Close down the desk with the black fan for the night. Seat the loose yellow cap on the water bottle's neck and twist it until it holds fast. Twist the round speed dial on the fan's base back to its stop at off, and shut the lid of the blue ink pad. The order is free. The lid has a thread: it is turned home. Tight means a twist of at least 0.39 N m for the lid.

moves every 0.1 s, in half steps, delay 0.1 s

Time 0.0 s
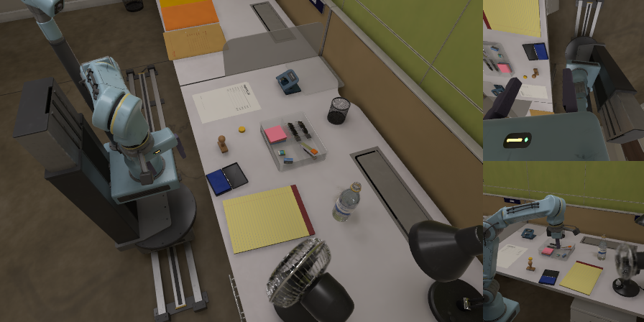C554 R445653350510599497416507446072e402632417

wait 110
R500498500
R500490500e500490500
R500482500e500480500
R500472500e499470502
R500464500e500464500
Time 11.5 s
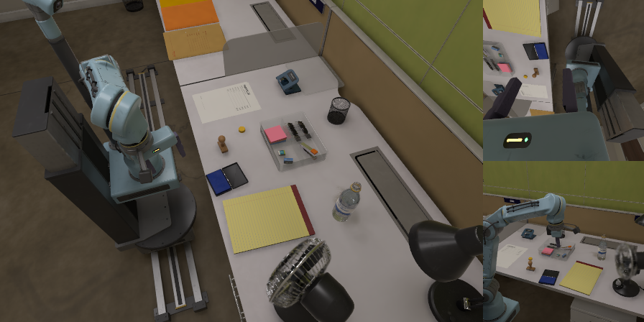C554 R445651350510599497416507446072e403630417

R500458500e501460498
R500450500e503460497
R500448500e503460497
R498456499e501460498
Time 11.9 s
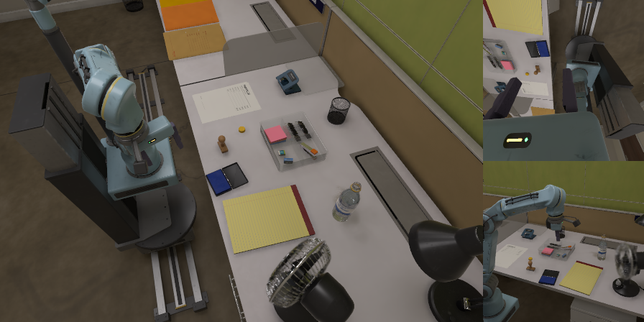C554 R445641350510599497416507446072e403622417

R500462500e500460500
R500460500e500460500
R500460500e500458500
R500460500e500458500
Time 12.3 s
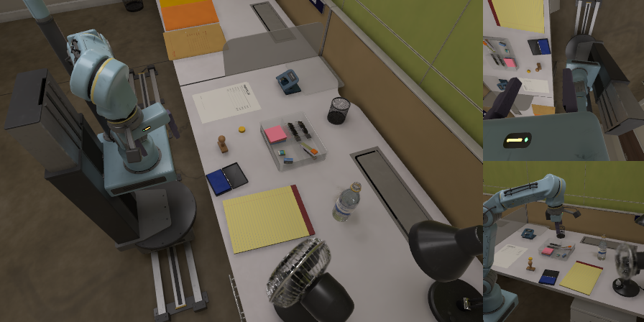C554 R445632350510599497416507446072e403613416

R500460500e500458500
R500458500e500460500
R500458500e500458500
R500460500e500458500
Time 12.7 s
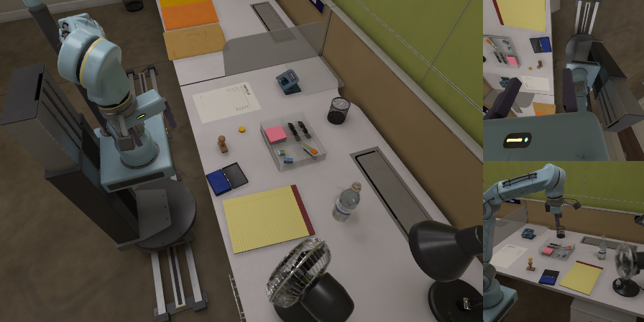C554 R445623350510599497416507446072e403604416

R500460500e500458500
R500458500e500458500
R500460500e500458500
R500460500e500458500
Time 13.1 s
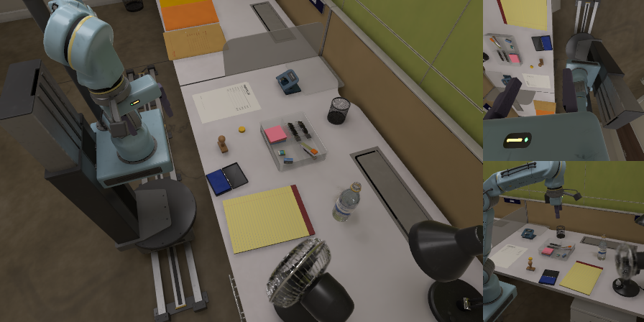C554 R445614350510599497416507446072e403595416

R500458500e500458500
R500458500e500460500
R500458500e500458500
R500460500e500458500
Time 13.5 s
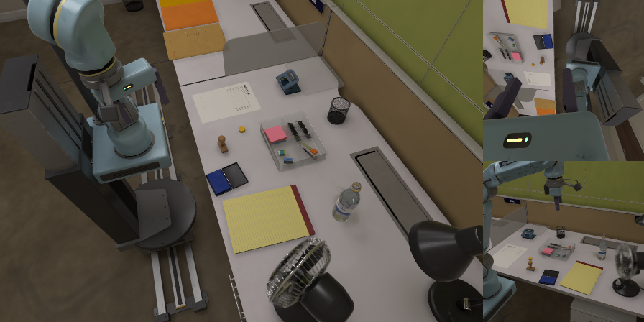C554 R445605350510599497416507446072e403586416

R500458500e500458500
R500458500e500458500
R500458500e500458500
R500460500e500458500
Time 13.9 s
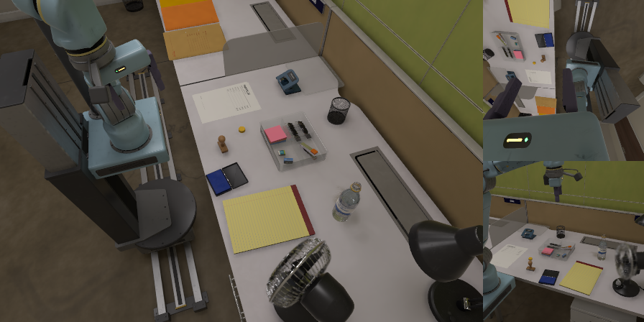C554 R445596350510599497416507446072e403577416

R500464500e499458502
R500472500e496458505
R500480500e497468503
R500490500
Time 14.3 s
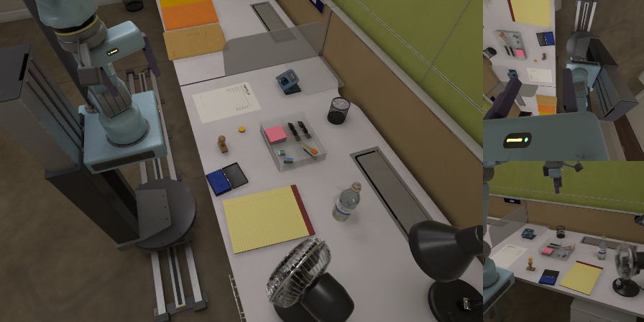C554 R445588350510599498416507446072e403568417

hold
R500498500
hold
hold
